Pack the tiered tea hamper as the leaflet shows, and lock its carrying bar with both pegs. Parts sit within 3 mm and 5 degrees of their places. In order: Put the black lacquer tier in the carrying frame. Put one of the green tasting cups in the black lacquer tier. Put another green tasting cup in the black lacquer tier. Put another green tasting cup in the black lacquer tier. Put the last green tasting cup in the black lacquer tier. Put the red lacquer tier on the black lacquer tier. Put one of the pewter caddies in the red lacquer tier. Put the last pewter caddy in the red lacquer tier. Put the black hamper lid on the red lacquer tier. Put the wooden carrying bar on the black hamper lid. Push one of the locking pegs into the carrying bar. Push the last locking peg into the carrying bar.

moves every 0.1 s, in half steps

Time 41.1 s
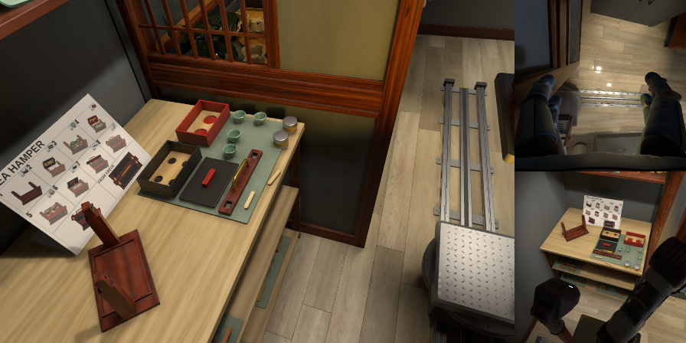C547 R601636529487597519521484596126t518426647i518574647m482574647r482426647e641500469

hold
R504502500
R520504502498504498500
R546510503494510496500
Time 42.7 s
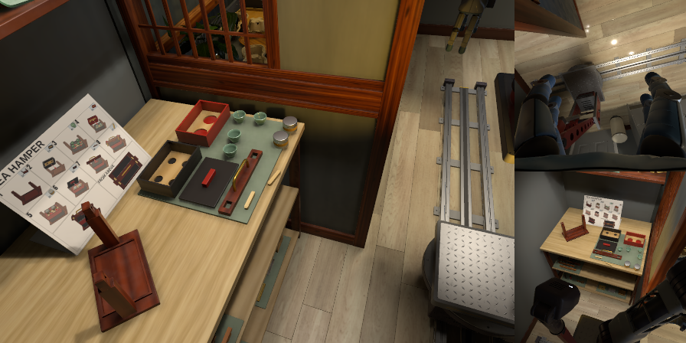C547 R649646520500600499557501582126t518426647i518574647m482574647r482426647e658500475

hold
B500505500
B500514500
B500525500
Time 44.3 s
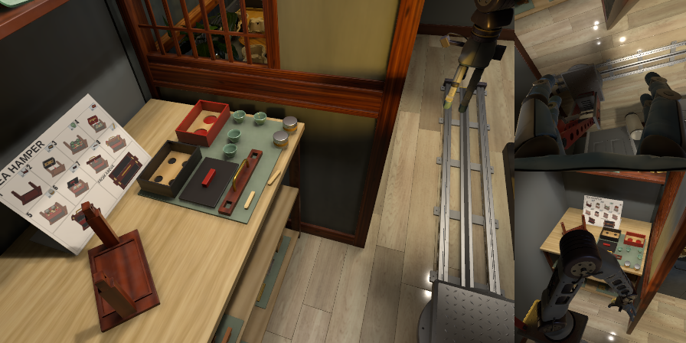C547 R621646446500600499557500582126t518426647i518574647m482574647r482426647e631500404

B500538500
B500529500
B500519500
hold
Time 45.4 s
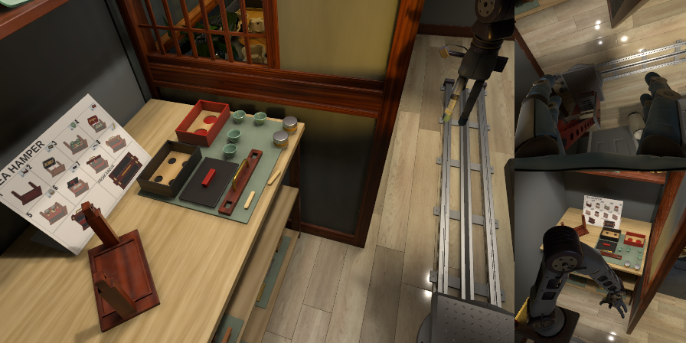C547 R617646436500600499557500582126t518426647i518574647m482574647r482426647e626500392

R502498500e498504492
Re496506486
Re494508484
Re494508482
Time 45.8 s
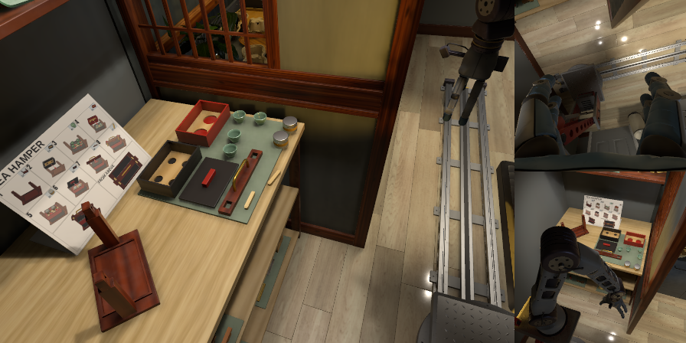C547 R618645436500600499557500582126t518426647i518574647m482574647r482426647e625501389

Re492510480
Re489512476
Re489514474
Re487518470
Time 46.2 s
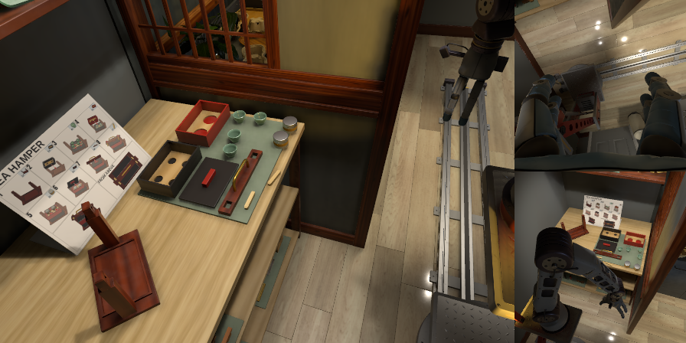C547 R618646436500600499557500582126t518426647i518574647m482574647r482426647e622504383

Re485520468
Re483524464
Re481526462
Re479530462
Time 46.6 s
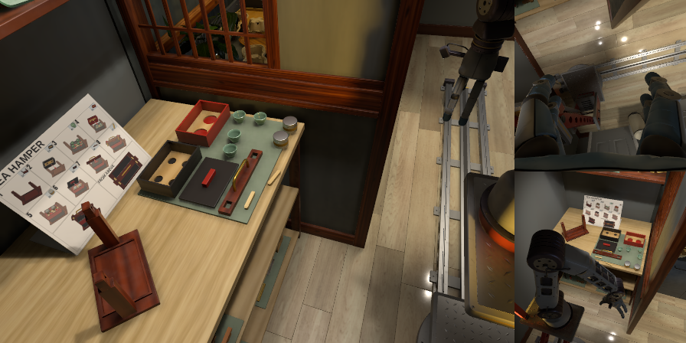C547 R617646436500600499557501582126t518426647i518574647m482574647r482426647e619509377

Re477532462
Re477534462
Re475536463
Re475538465
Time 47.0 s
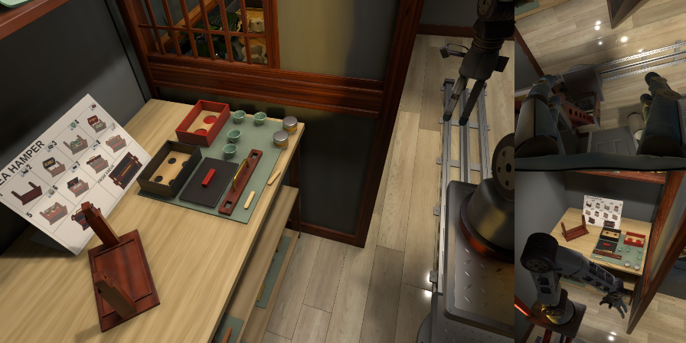C547 R617645436500600500557500582126t518426647i518574647m482574647r482426647e614516369

Re475538467
Re475538469
Re475540471
Re475540471
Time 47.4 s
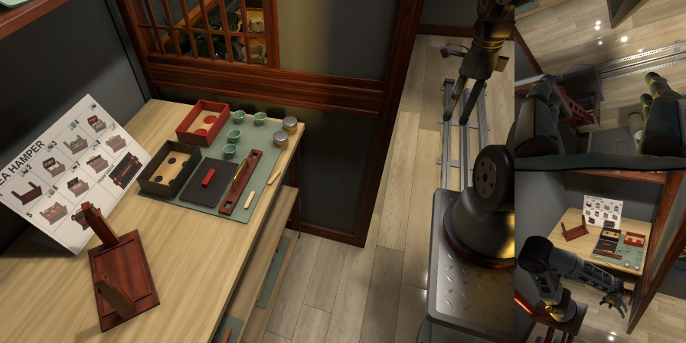C547 R618645436500600500557500582126t518426647i518574647m482574647r482426647e609525362

Re475542475
Re475542475
R500500500e475542477
Re478542478
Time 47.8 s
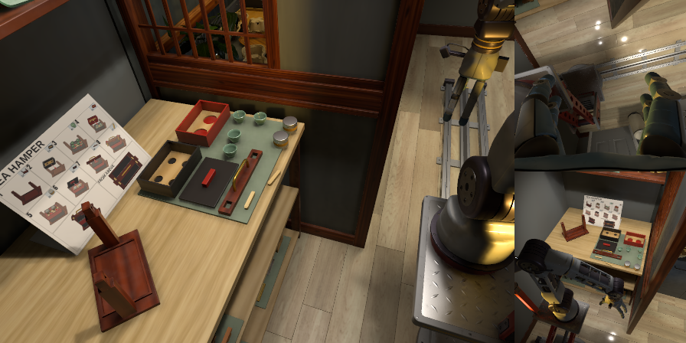C547 R618645436500600500557500582126t518426647i518574647m482574647r482426647e602536355

Re478542480
Re480542482
Re480542484
Re482542486
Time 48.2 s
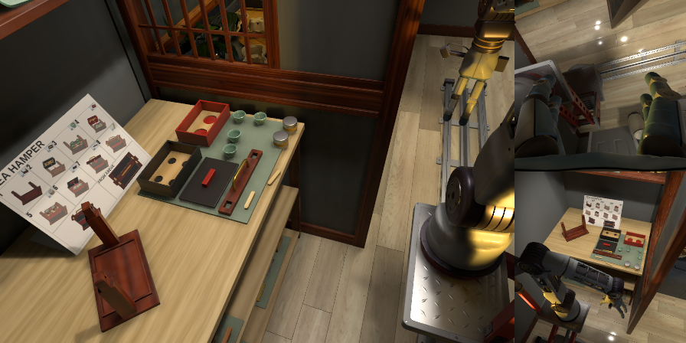C547 R617645436500600499557501582126t518426647i518574647m482574647r482426647e599543352

Re482542486
Re484538488
R500502500e488532492
Re490526494
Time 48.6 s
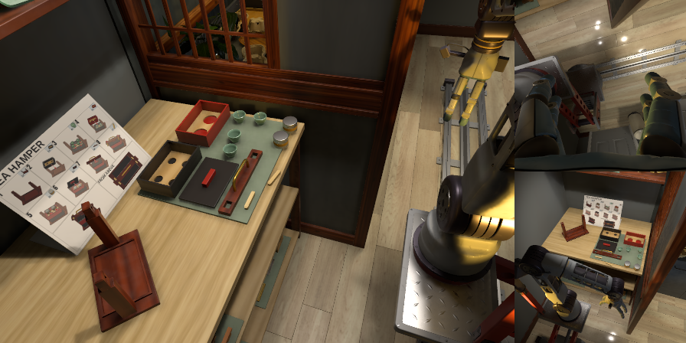C547 R618646436500600499557501582126t518426647i518574647m482574647r482426647e596551350

Re492522496
hold
Re496514496
hold
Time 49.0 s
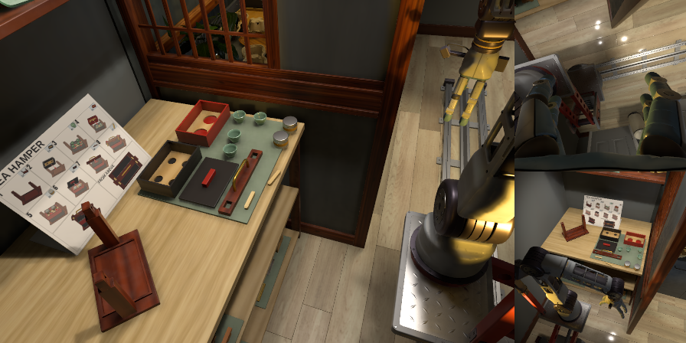C547 R617646436500600499557501582126t518426647i518574647m482574647r482426647e594555349

R498502500
hold
hold
hold
R472506503502494500500t500502500i500498500m500498500r500502500
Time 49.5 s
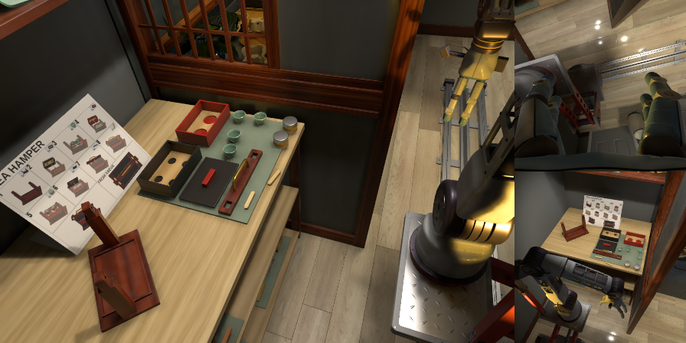C547 R617646436500600499557501582126t518426647i518574647m482574647r482426647e594556349

R442512503504486500500t500506500i500494500m500494500r500506500
R416516504506480502500t500509500i500491500m500491500r500509500
R402516506506476504500t500510500i500490500m500490500r500510500
R394518508506474504500t500509500i500490500m500490500r500510500
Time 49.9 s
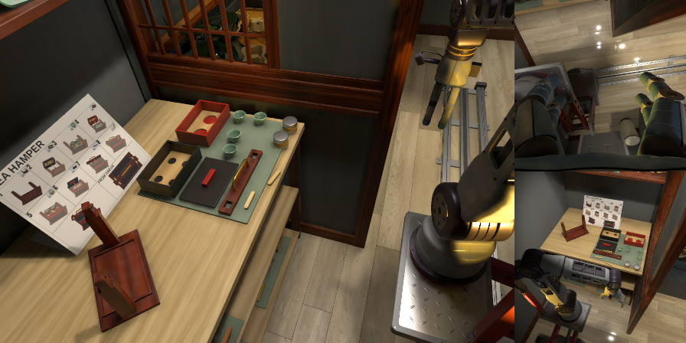C547 R601649437499600503545498589112t518436647i518564647m482564647r482436647e597556345

R392520508508474504500t500507500i500490500m500490500r500510500
R392520506508474504500t500506500i500489500m500489500r500511500
R392518506508472504500t500505500i500489500m500489500r500511500
R390518506508472506500t500506500i500489500m500489500r500511500
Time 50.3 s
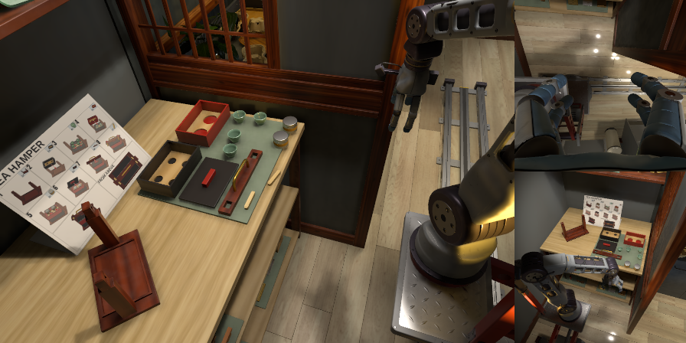C547 R577653439497600508527493596091t518444647i518551647m482551647r482449647e601556348

R390520506508470506500t500507500i500489500m500489500r500511500
R392520508508470506500t500508500i500489500m500489500r500511500
R392518508508470506500t500508500i500489500m500489500r500511500
R392518508508470506500t500509500i500489500m500489500r500511500
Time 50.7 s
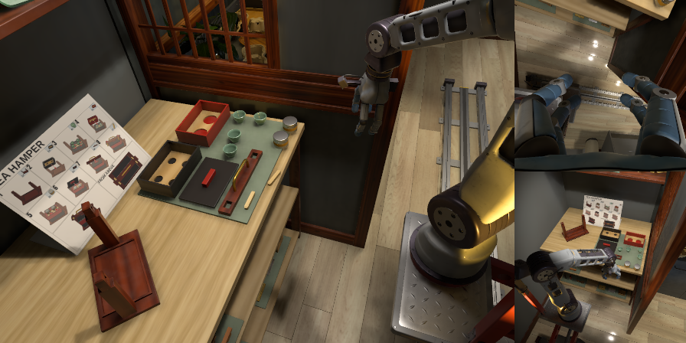C547 R554657440492599513505488599069t518454647i518538647m482538647r482462647e601555357

R392520508508470504500t500509500i500488500m500488500r500512500
R392520508508470504500t500509500i500488500m500488500r500512500
R392520508508470506500t500509500i500494500m500494500r500506500
R392518508510468506500t500510500i500494500m500494500r500506500
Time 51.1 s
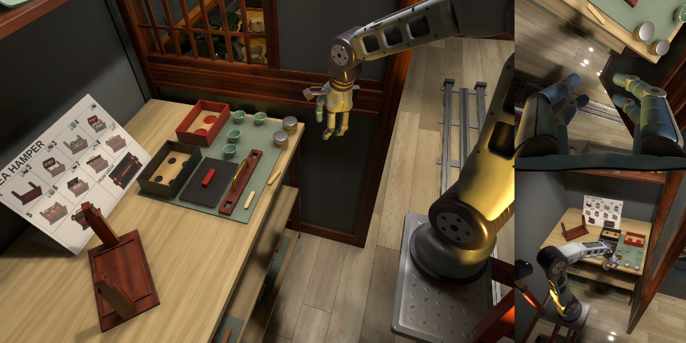C547 R530661442487598516483482597044t518465647i518526647m482526647r482474647e593555368

R392518508510468504500t500511500
R392518508508470504500t500502499i500498499m500498499r500502499
R392520508508470506500t500507498i500488497m500488497r500512497
R392520508508468506500t500503500i500499500m500499500r500501500
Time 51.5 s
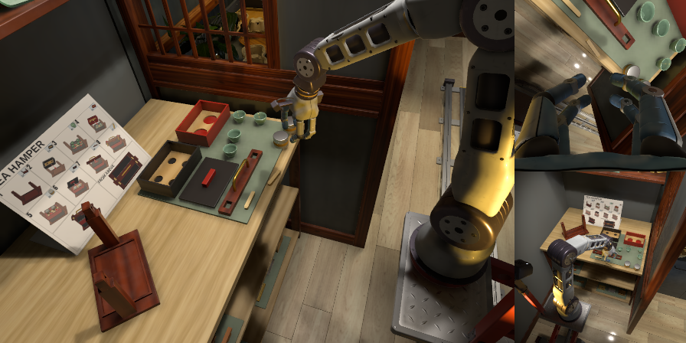C547 R507665443481596519462475589031t518473646i518521646m482521646r482479646e581557377

R390518510508468504500t500504500
R392518510510470504500t500501500i500501500m500501500r500499500
R392520508510470504500t500501500i500503500m500503500r500497500
R392520508508470504500i500502500m500502500r500498500
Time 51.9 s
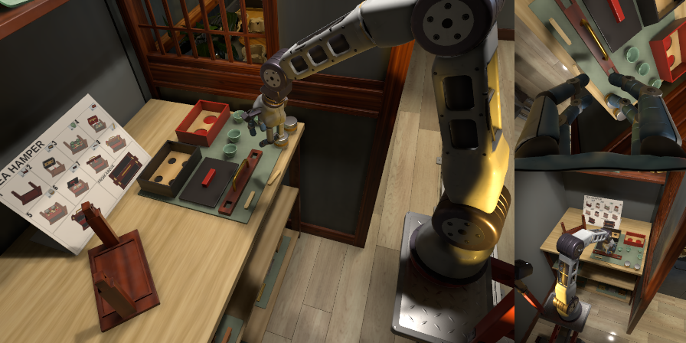C547 R483669445475595520443469576026t518477646i518520646m482520646r482480646e566562385

R392520508508470506500
R394518508508470506500
R394518508508472504500
R392518508508472504500
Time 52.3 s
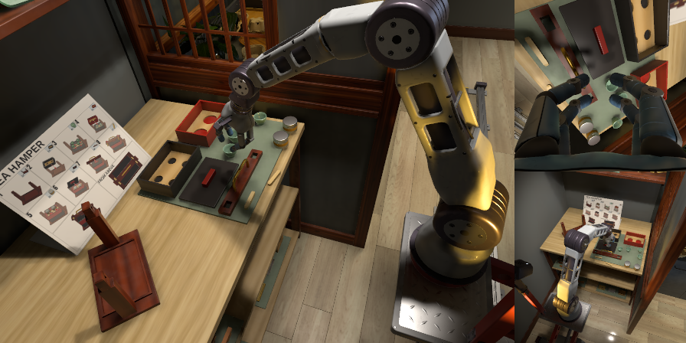C547 R459673447468593519429463560028t518478646i518522646m482522646r482478646e551570391

R392518508508472504500
R394518508508474504500
R394520508508474504500
R396522508508474504500
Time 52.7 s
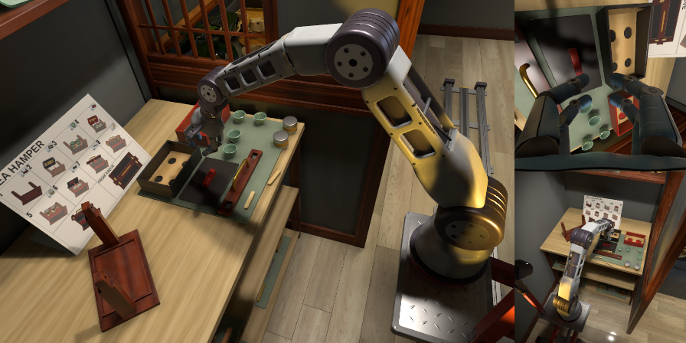C547 R436677448463591517419459543028t518478646i518522646m482522646r482478646e535581396

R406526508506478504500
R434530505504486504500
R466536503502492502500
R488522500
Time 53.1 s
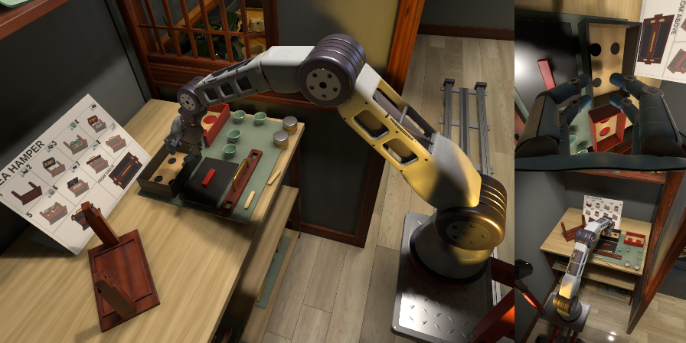C547 R421684449460590515415457531028t518478646i518522646m482522646r482478646e525593399

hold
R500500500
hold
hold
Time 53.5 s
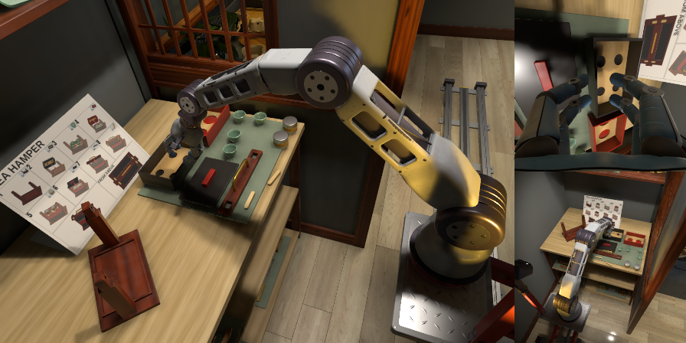C547 R421685449459590515415457531028t518478646i518522646m482522646r482478646e524593399

hold
hold
R496516508500502502500t500503500i500497500m500497500r500503500
R494534516502504502500t500504500i500495500m500495500r500505500
R492546520t500504500
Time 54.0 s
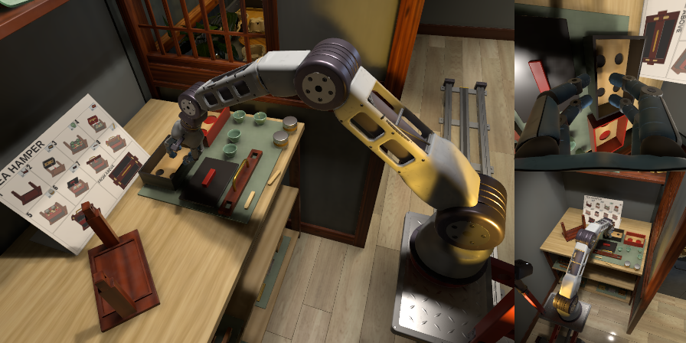C547 R420689451459590516416456532024t518480646i518520646m482520646r482480646e523595400

R492546518500504502500i500497499m500497499r500503499
R496548512t500507498i500490497m500490497r500510497
R500546504t500499500i500500501m500500501r500500501
R500542500t500504499i500494499m500494499r500506499
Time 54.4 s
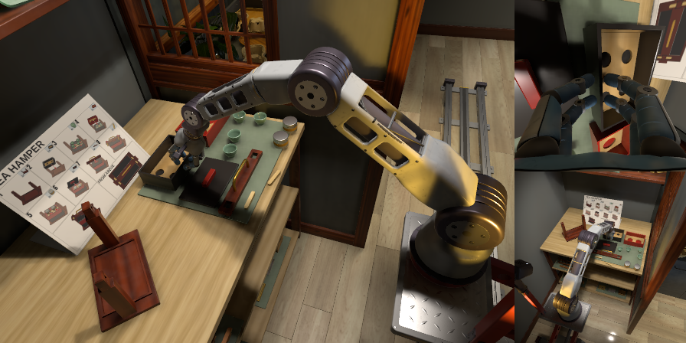C547 R419699453458589517417455533012t518485645i518513645m482513645r482487645e520600403

R500538500t500498501i500504501m500504501r500496501
R500524500i500503501m500502501r500497501
Rm500504501
Rm500502501
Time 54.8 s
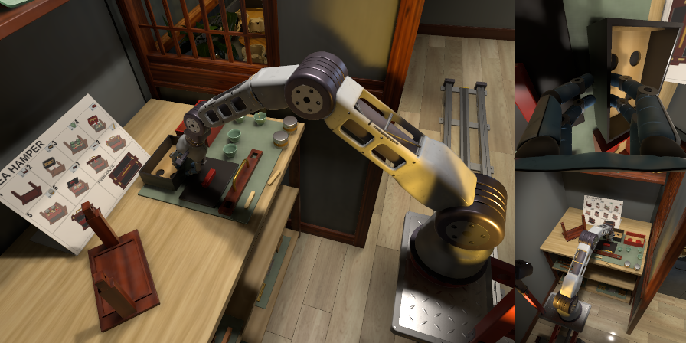C547 R419704453458589517417455533018t518483646i518517647m482517647r482484647e519603404

Ri500501500
Rt500501501i500497500m500498500r500502500
Rt500504501i500494500m500494500r500505500
Rt500505500r500506500
Rt500506500i500494500m500494500r500506500
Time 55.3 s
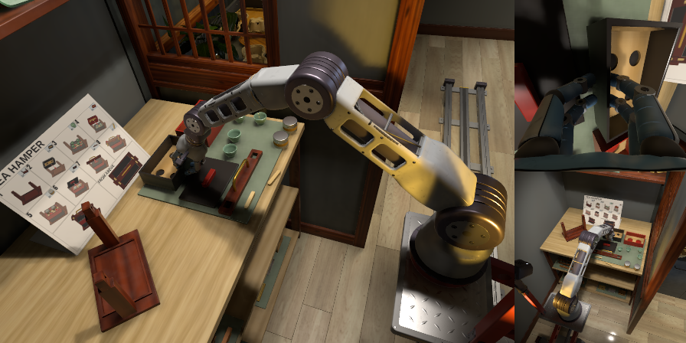C547 R419704453458589517417455533009t518487647i518513647m482513647r482488647e519603404

Rt500506500i500494500m500494500r500506500
Rt500506500i500498499m500499499r500506500
Rt500502499i500496498m500496498r500502499
Rt500507496i500487494m500487494r500510495
R500496500t500512494i500478490m500478490r500517491
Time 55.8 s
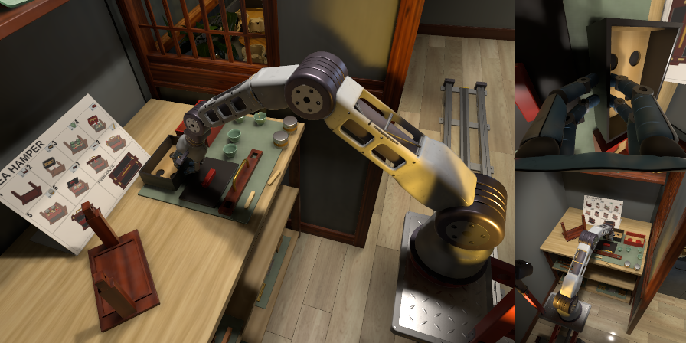C547 R419704453459589517417455533003t518491647i518511647m482511647r482492646e519603404

R500472498t500516492i500474487m500474487r500522488
R500446492502498500500
R499426470502492500500r500522488
R499422446502484500500
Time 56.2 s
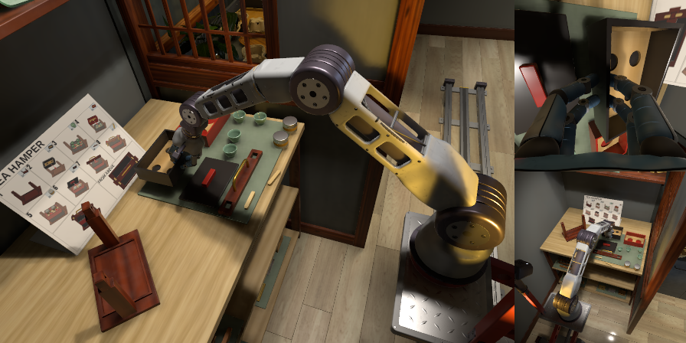C547 R419692449459590516415456530002t518492646i518510647m482510647r482492646e521598401

R498424428502478502500
R498430418502476502500
R498434416502476500500
R496436416502476500500
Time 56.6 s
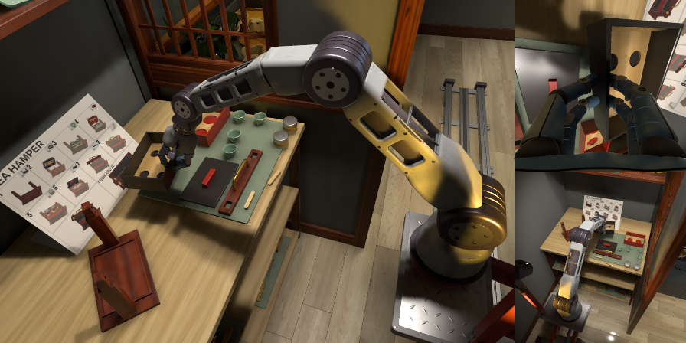C547 R418678431456589509412455514002t518492646i518510647m482510647r482492646e527587392

R494438416502476500500
R492440414504474502500
R488444412502474502500
R484446410502476500500
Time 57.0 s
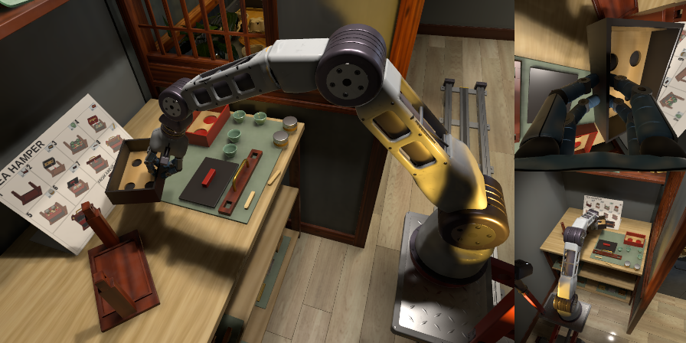C547 R416665412455589503411455496002t518492646i518510647m482510647r482492646e531581384

R478450410502476500500
R474454409502474502500
R470462409502474502500
R464466409502474502500
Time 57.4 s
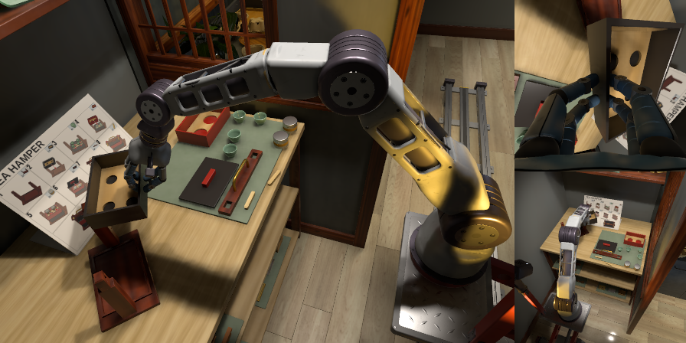C547 R410656392455589496413456478002t518492646i518510647m482510647r482492646e530580377

R458472409502476500500
R456474409502476500500
R456478413502476502500
R458486421500478502500
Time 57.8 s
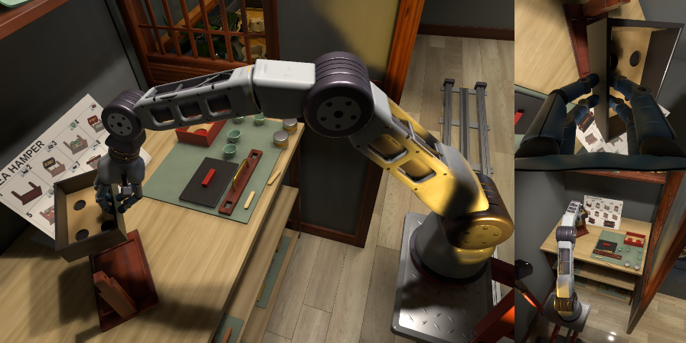C547 R401651372457590490418457462002t518492646i518510647m482510647r482492646e523586370

R467504443500484502500
R479518466500492502500
R490514486
hold
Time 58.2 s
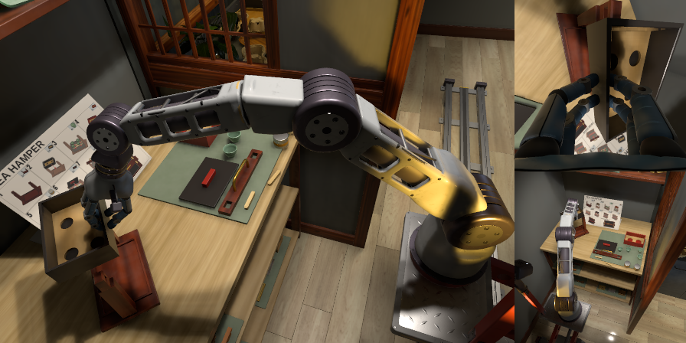C547 R397654366458590488420457458002t518492646i518510647m482510647r482492646e518591367

hold
hold
hold
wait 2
R510502502498498504500
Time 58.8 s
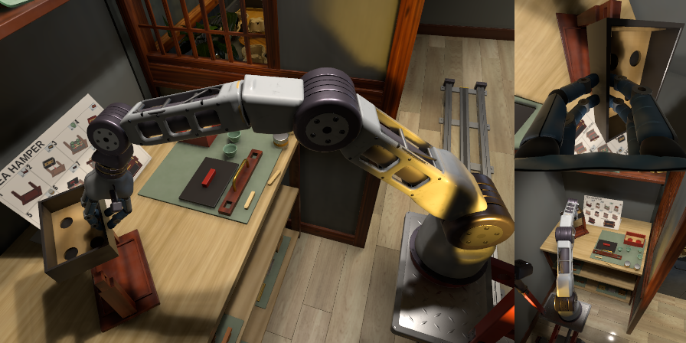C547 R398654366457589487421456458002t518492646i518510647m482510647r482492646e519590367

R520506504
R516506504
R504510502
R500510500
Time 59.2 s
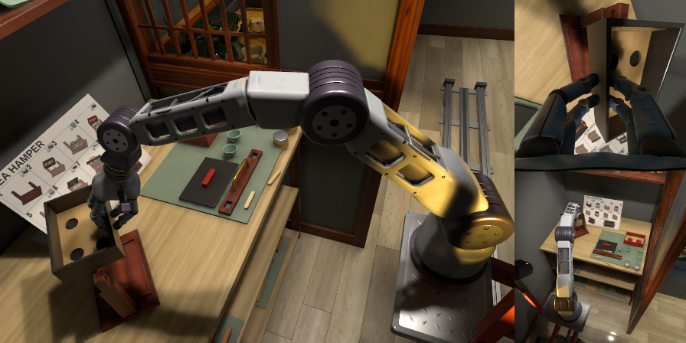C547 R400656366457589486421455457002t518492646i518510647m482510647r482492646e521588368

R500510500
R502508496
R504506494
R502502496
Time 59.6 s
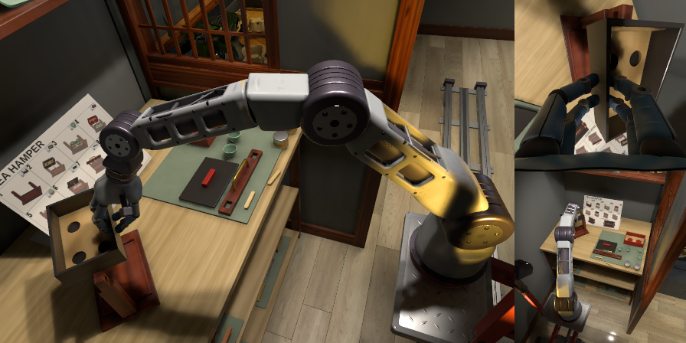C547 R400658365457589486421455457002t518492646i518510647m482510647r482492646e521588367

R500504500496500500500
R500508502494500498500
R500510502494500498500
R498518504494500498500
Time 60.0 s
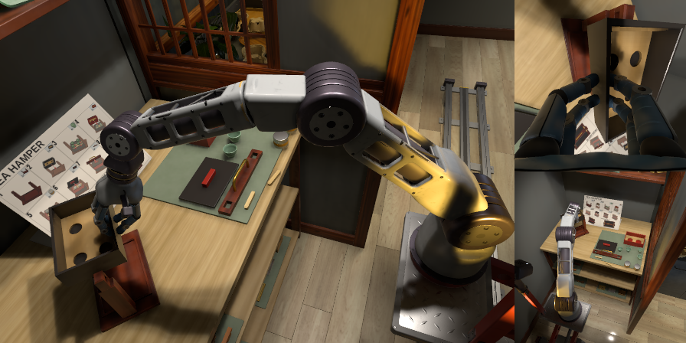C547 R400660366458589483420455459001t518492646i518510647m482510647r482492646e520589368

R498530504494500498500
R498544502
R500552500
R500568500
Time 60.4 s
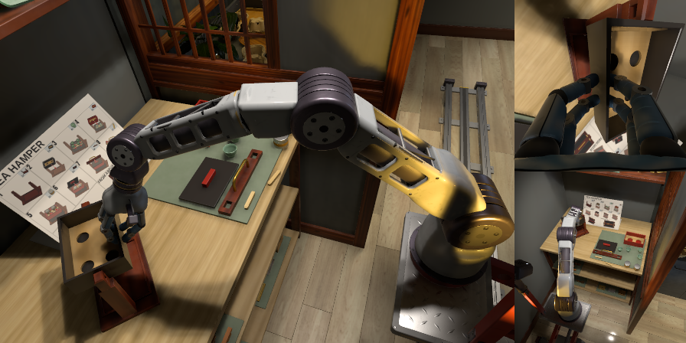C547 R400671366459589481420455460002t518492646i518510647m482510647r482492646e517592369

R500582500500500500500
R500588500
R500584500
R500580500500500500500
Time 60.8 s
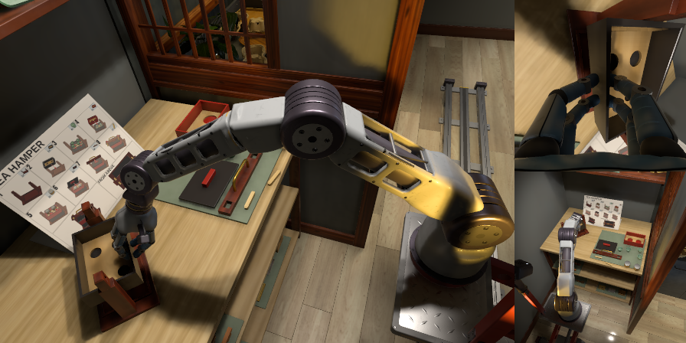C547 R400690366460590482419456460001t518492646i518510647m482510647r482492646e513597370

R500574500
R500554500
R502536500
R500520500502500500500
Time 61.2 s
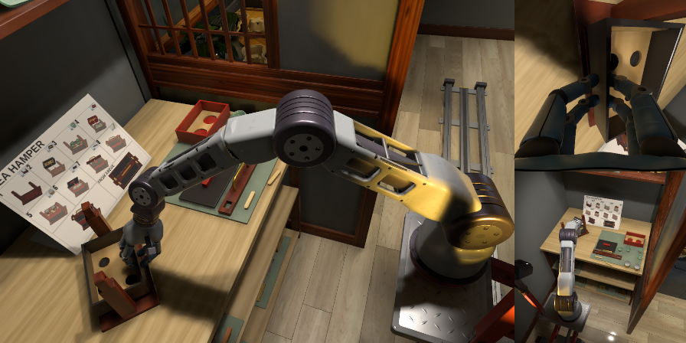C547 R400701366461590482419457460001t518492646i518510647m482510647r482492646e509602370

R498514500502500498500
hold
hold
hold
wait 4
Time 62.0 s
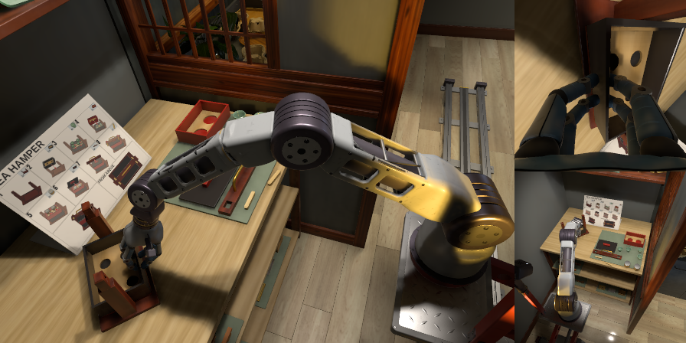C547 R400703366462591482419458460001t518492646i518509647m482510647r482492646e508603370

R502498496504500494500
R502498494508500486500
R504498496510500484500
R508500494510500484500
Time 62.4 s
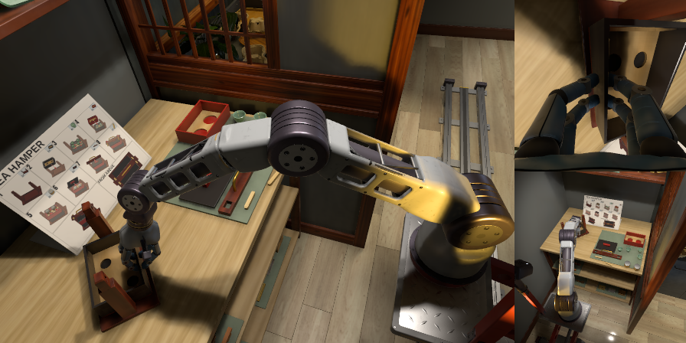C547 R400702366471595488415468458001t518492646i518509647m482509647r482492646e507606368

R510500492508500482500
R512500492508500482500m500478489r500523488
R516500492510500482500
R522500490510498482500
